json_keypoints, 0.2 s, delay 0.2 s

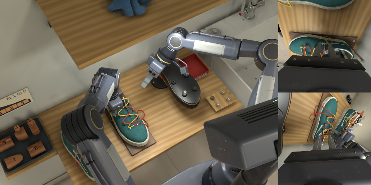R 520 -96 1000, 0 58 -82, -50 71 50, 22. L 533 49 905, 0 0 -100, 100 0 0, 22. Base. Camera -103 317 2135, 45 -28 -85, -52 -86 1
{"right": {"points": [520.3, -165.5, 1098.1, 530.8, -111.2, 989.6, 509.9, -81.7, 1010.4]}, "left": {"points": [533.6, 49.4, 1025.0, 554.3, 49.1, 905.0, 512.1, 49.3, 905.1]}, "base": [0.0, 0.0, 0.000]}

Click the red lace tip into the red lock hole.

{"left": {"points": [532.7, 49.0, 1025.1, 543.3, 49.1, 905.1, 523.2, 49.2, 905.0]}, "base": [-0.2, 0.2, 0.000]}
